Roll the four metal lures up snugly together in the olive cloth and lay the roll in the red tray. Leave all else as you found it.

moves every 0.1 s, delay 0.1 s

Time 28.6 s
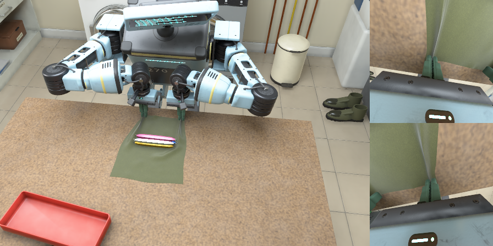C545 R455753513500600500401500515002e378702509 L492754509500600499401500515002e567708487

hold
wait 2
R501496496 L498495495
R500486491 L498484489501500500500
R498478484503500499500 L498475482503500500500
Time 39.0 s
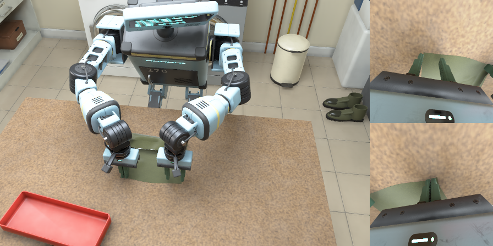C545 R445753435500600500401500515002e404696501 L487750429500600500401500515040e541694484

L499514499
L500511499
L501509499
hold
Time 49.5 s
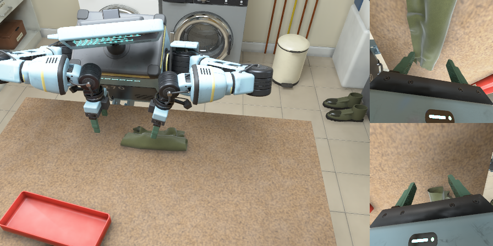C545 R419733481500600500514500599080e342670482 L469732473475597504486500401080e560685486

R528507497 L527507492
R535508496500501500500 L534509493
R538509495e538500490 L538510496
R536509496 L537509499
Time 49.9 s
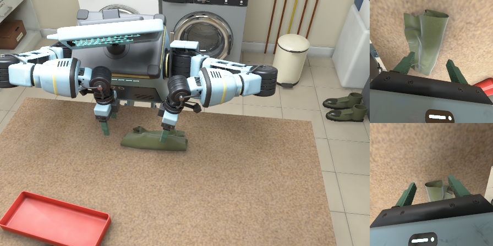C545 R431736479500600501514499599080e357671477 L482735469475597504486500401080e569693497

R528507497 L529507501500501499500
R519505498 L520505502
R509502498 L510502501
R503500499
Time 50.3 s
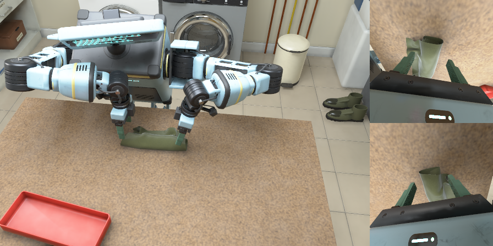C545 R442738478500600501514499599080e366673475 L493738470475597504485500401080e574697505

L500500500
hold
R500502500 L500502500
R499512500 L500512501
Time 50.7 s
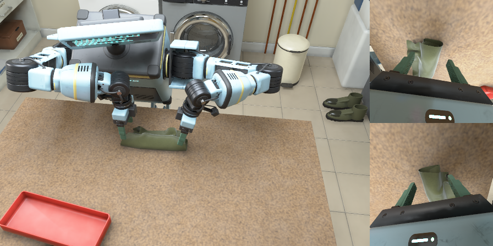C545 R443739478500600500514500599080e366673475 L493738470476597504485500401080e574697505

R499523501 L500522501
R499526501499500500500 L500526501
R499524501 L500523501
R500516501 L500515501
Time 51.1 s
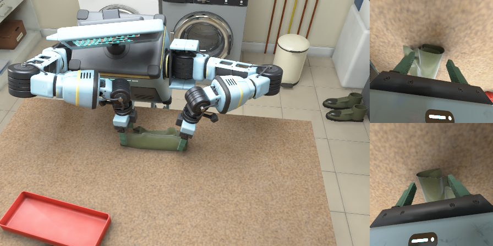C545 R442749478500600499515500599080e366678473 L493748470476597504485500401080e575700506

R500508500 L500508500
R500504500 L500504500
R500504500 L500503500
R500504500 L500504500
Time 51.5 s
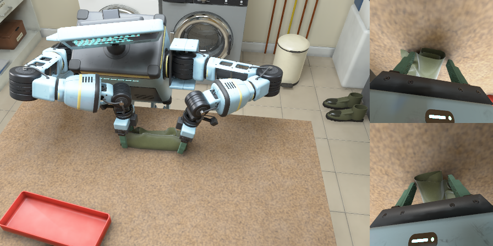C545 R442751478500600499515501599080e367679472 L493751470476597504485500401080e575701506

R500504499500501500492 L500504500500500500492
hold
R500500500 L500500500
R500500501 L500500500
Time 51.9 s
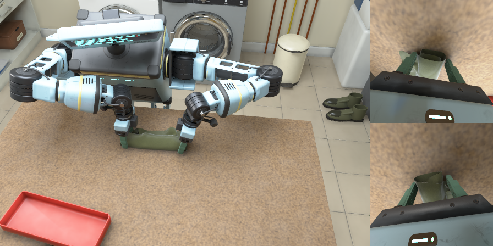C545 R442752478500600499515500599072e367680472 L493752470476597504485500401072e575701506

R500502500 L500502500
R500504500 L500503500
R500504500 L500504500
R500504500 L500504500
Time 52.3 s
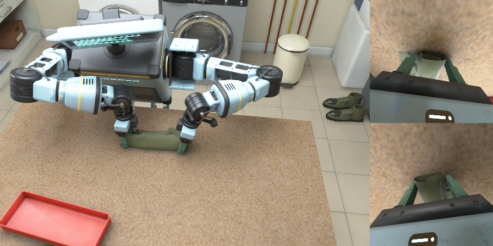C545 R442753478500600500515500599072e367680472 L493753470476597504485500401072e575702506

R500505500 L500504500
R499504499 L500504500
L500504500500500500500
hold
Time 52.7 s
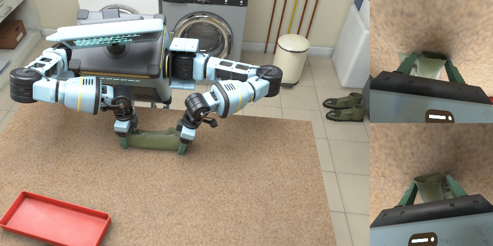C545 R442753478501600500515500599072e367681472 L493753470476597503485500401072e575702506

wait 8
L500503500
hold
L500504500
hold
hold
hold
hold
R499505499
R499504499 L500503500
hold
L500504500
hold
hold
hold
hold
hold
hold
hold
L500503500
hold
L500504500
hold
hold
hold
hold
hold
hold
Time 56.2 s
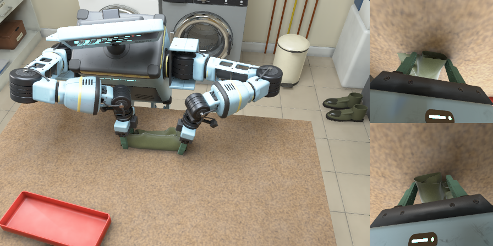C545 R442753478501600500515499599072e367681472 L493753470476597503485500401072e575702506

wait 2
L500503500
R499505499499499501490 L500504500500500500484
R500505499499499501490
R500505498499500501490 L500504500500500500470
R500504497499501501490
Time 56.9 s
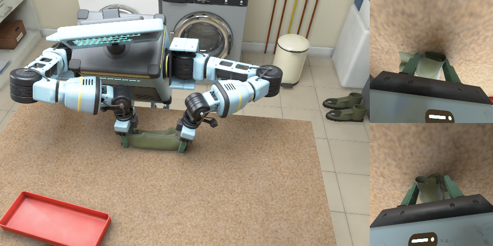C545 R443753479501600501515499599056e367681472 L493753471476597503485500401044e575702506

R499504497499501501490 L499504499500500500490
R499504498499500501490 L499504500500500500490
R500504498499500501490 L499504499500500500490
R500504498499500501490 L499504499500500500490
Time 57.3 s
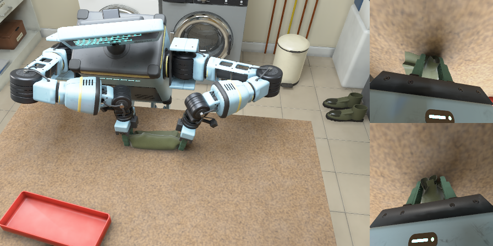C545 R443753479501600501515499599038e367681472 L493753470476597503485500401027e575702506

R500504498499500501490 L499504499500500501490
R499504498499500501490 L499504499500500501490
R499505498499500501490 L499504499500500500491
R499505498499500501490 L499504499500500500493
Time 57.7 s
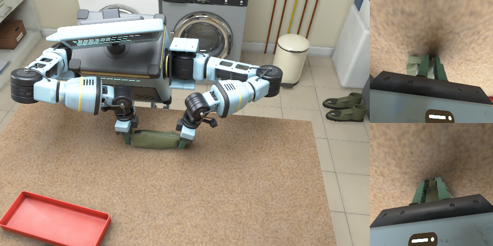C545 R443753479501600501515499599020e367681472 L493753471476597503485500401013e575702506

R499505498499500501490 L499504499500500500494
R499505498499501501491 L499504499500500500494
R499505498499501501493 L499504499500500500495
R499505497499500501493
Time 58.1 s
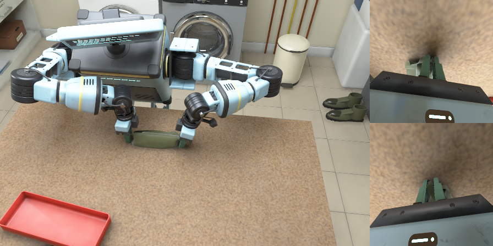C545 R443753479501600500515500599013e367681472 L493753471476597503485500401009e575702506

R499505497500500501493
hold
hold
hold
hold
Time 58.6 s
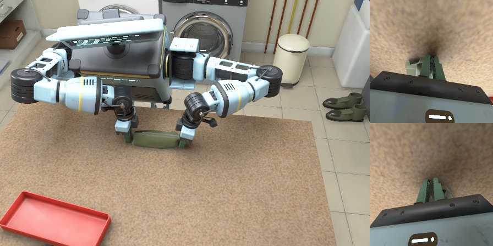C545 R443753479500600501515499599012e367681472 L493753471476597503485500401009e575702506

hold
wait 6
R499499498 L499498499
R499493498 L499492499
R500484499499500500500 L500483499
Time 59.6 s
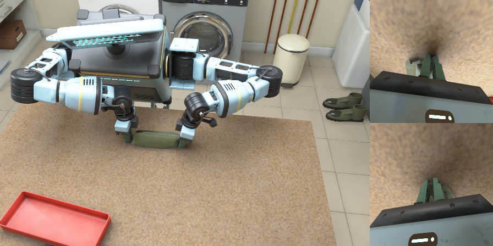C545 R442752478500600500515500599011e367680472 L493752470476597503485500401008e575702506

R501476500 L500476500
R501468500 L500469500
R500462500e497480508 L500463500
R499459499e496479509 L499460499500500501490
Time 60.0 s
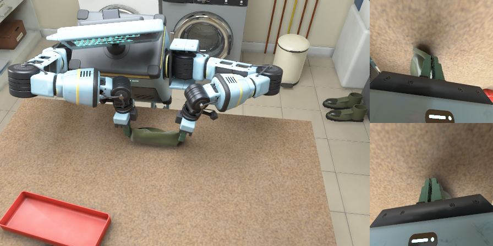C545 R443740478500600500515500599005e366674474 L493739470476597503485499401005e574698505

R497460497e495481509 L498461496
R490465488497501501500 L491466487498501500500
R482472478494501501490 L483473476494501501500
R473484468492501502500 L474485465492501502500e481484472
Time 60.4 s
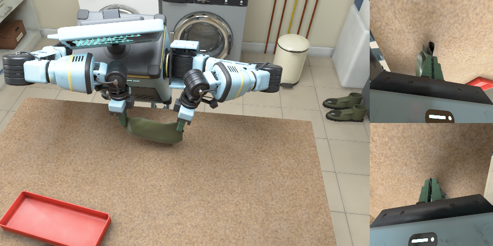C545 R439725473499600495516505599004e362667478 L489725465475597499484495401003e570693499

R468494460490502502500 L468494457490501502500e480486470
R465499456489502502500 L466499453488502502500e476490468
R465500456488502503500 L466500452488502503500e475493470
R465499457488502503500 L466500452488501503500e475494472
